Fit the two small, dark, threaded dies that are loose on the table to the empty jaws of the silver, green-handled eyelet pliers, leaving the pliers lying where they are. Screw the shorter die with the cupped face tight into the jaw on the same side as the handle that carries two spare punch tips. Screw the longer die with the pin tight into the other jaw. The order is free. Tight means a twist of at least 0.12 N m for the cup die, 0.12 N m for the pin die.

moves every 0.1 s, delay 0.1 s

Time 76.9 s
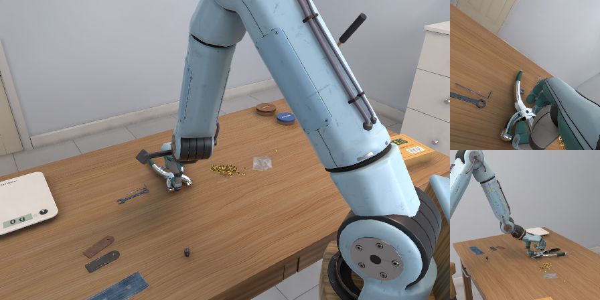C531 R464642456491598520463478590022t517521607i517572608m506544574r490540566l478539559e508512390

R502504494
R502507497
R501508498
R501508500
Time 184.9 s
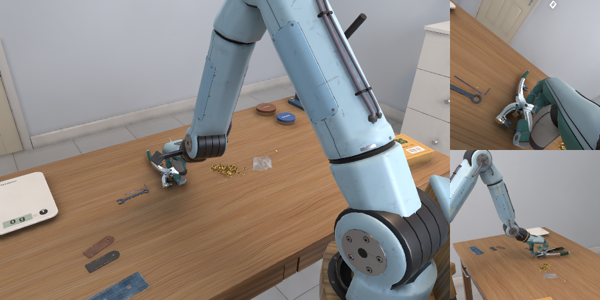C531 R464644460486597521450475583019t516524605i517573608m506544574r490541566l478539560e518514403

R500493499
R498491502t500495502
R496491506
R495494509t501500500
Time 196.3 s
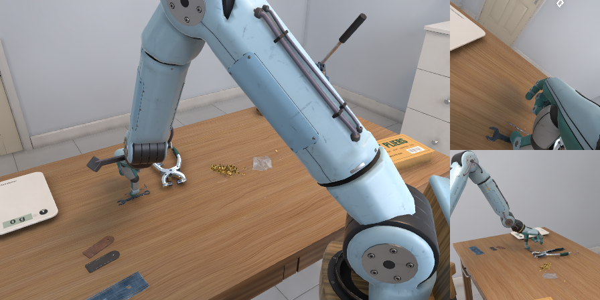C531 R436642448490598518451479585042t515508619i515587620m506544574r490541566l478539560e494518379

R503487501499500499500t500505492i500495492
R506493501498500499500t501508489i501492489
R508499501497500498500t501509491i501491492
R509501501496500498500t501510495i501491496
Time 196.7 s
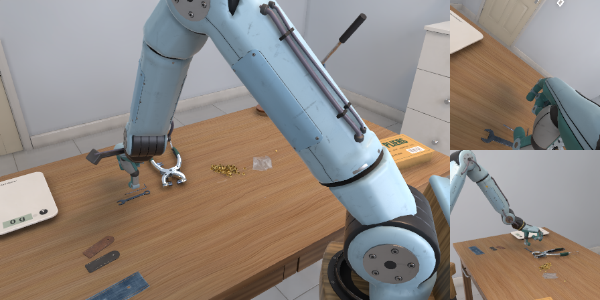C531 R437638448491598517451481585031t515515610i516579610m506544574r490541566l478539560e496516377

R509502501496500498500t501510498i501490499
R509502501496500498500t501510499i501490499
R509502500497500498500t501507500i501490500
R509502500497500498500t501505500i501495500
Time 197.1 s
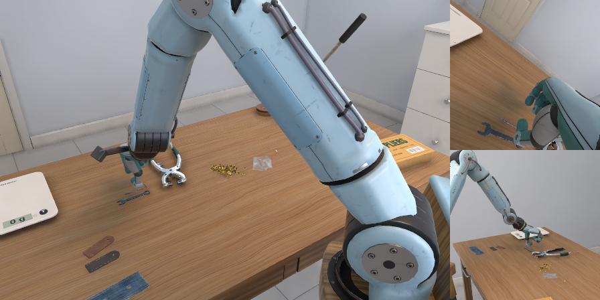C531 R439639449493599512451486586013t517527606i517566608m506544574r490541566l478539560e497516378

R509502501497500498500t501504500i501496500
R509502501496500498500t500498500
R509502501496500498500t500498499i501495499m500500498r500500499l501501498
R509502501496500498500t500499500i500499500m499500500r500500501l501500500
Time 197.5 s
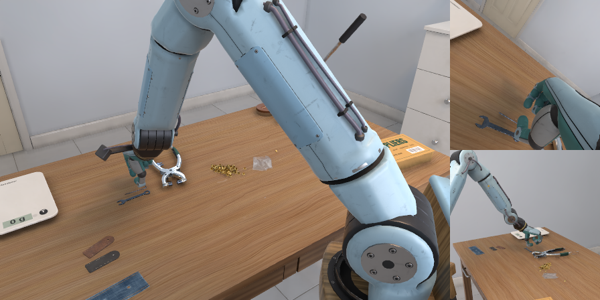C531 R442641449495600509450490586008t517529607i518561608m506544574r490541566l478539560e498515379

R509502501496500498500t500504500m500500501
R509502501497500498500t500501500m500500501r500500501l500500501
R509502501497500498500t500502499i500498499m500500499r500500499l500500499
R509502501497500498500t500501500i499501500m501500500r500499500l500501500
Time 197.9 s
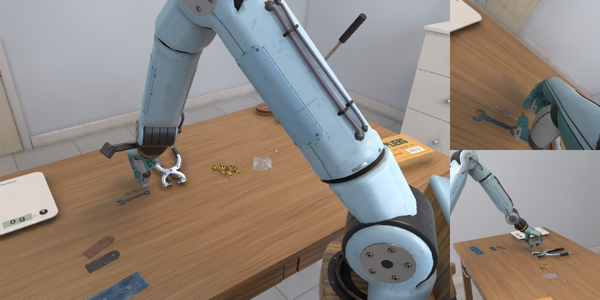C531 R445642449497600504450495587006t517531606i518560608m506544574r490541566l479539560e499515380

R509502501496500498500t500501500i500499500m500500501
R508502500496500498500t500501501i500501501m500500501l500500501
R506500500t500501500
Rr500501500
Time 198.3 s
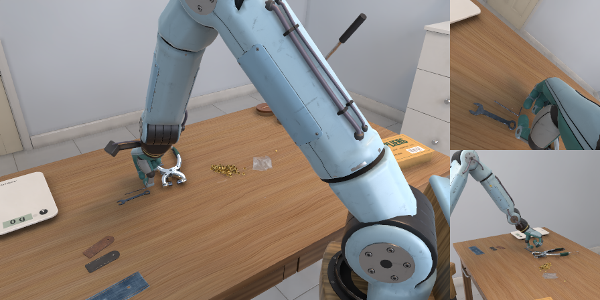C531 R447643449500600500450500587004t517532607i518560608m506543574r490540566l479539560e499515381

R502499500
hold
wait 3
R496501497
R491504494
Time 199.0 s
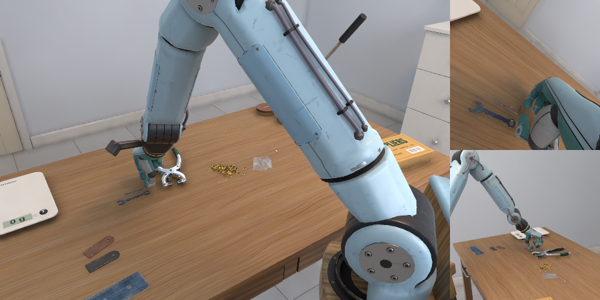C531 R448643449500600500450500587004t517533606i518560608m506543574r490540566l478539560e499515382

R486506491
R486506491
R490504493
R495502496
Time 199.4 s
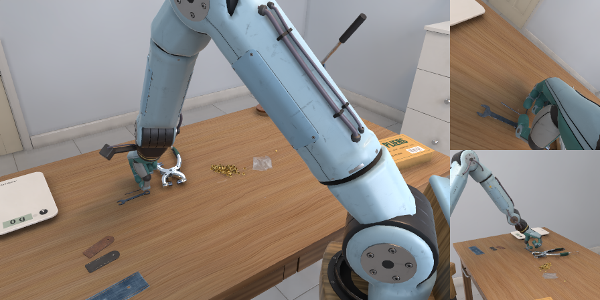C531 R444645447500600500450500587004t517533606i518560608m506543574r490540566l478539560e496517380

hold
hold
hold
hold
hold
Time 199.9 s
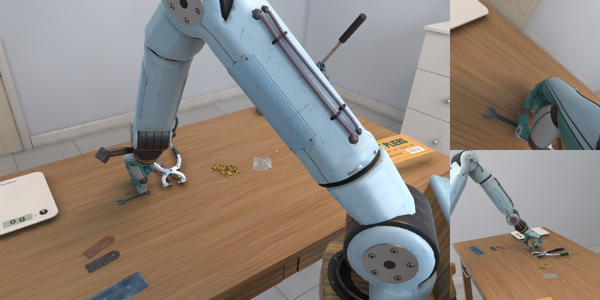C531 R443646447500600500450500587004t517533606i518560608m506543574r490540566l478539560e494518379

hold
R500498499
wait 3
R501503500501500501500
R501507501
hold
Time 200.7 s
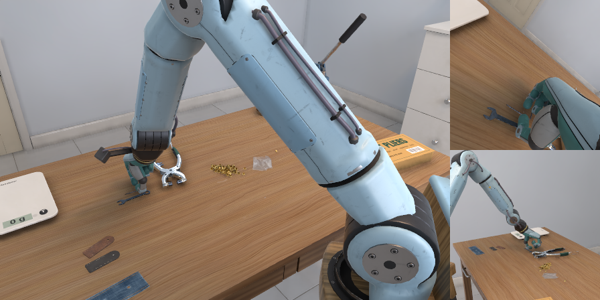C531 R443646446500600500450500587004t517533606i518560608m506543574r490540566l478539560e494518379

hold
hold
hold
hold
R501500499
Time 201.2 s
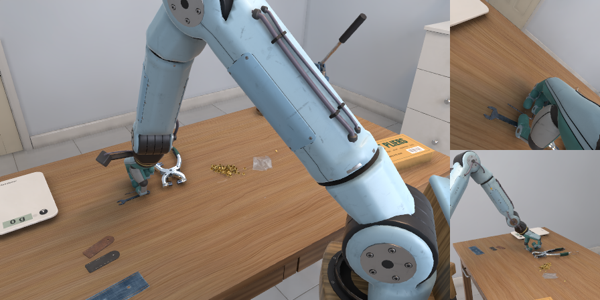C531 R443648447499600500450499587004t517533606i518560608m506543574r490540566l478539560e495519381

hold
R501501499
R501501500
R501502500500500499500
R501502500
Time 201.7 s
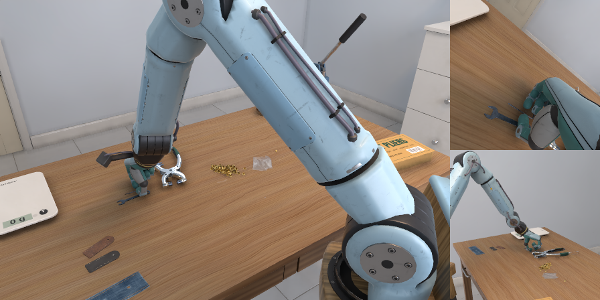C531 R443648447499600500450499587004t517533606i518560608m506543574r490540566l478539560e494519381

R501502499
R501499499500500500500
Ri499501500
Rt500499501
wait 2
